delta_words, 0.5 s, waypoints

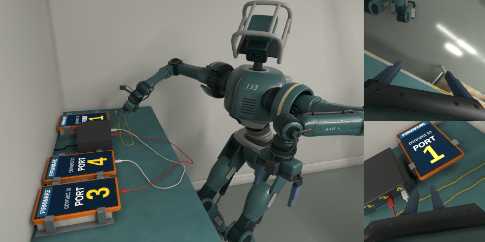R -308 574 1312, -64 77 0, 2 1 100, 29. L 291 503 646, 0 100 0, 58 0 -81, 110. Base. Camera 666, 2 41 91, 100 -4 0

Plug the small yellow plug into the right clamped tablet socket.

R left 38 down 8 away 107 tipaway 1 cw 34 close 3 L right 0 B500500500
